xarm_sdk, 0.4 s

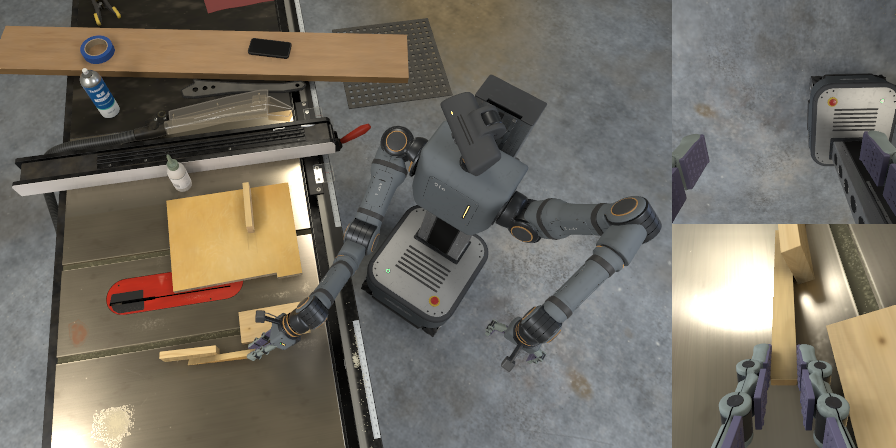R 788 -207 49, 64 -41 -65, -74 -54 -39, 18. L 402 338 128, 0 0 -100, 0 -100 0, 106. Camera 885 128 1460, -34 -24 -91, -58 81 0
right.set_servo_cartesian([788.3, -207.1, 48.8, -149.0, -40.5, -75.2])
right.set_gripper_position(147)
left.set_servo_cartesian([401.5, 338.0, 128.3, 179.9, 0.1, 0.0])
left.set_gripper_position(850)

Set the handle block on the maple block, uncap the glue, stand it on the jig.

right.set_servo_cartesian([766.4, -223.9, 51.1, -164.3, -43.2, -56.7])
right.set_gripper_position(79)
left.set_servo_cartesian([401.5, 338.2, 128.3, 180.0, 0.1, 0.0])
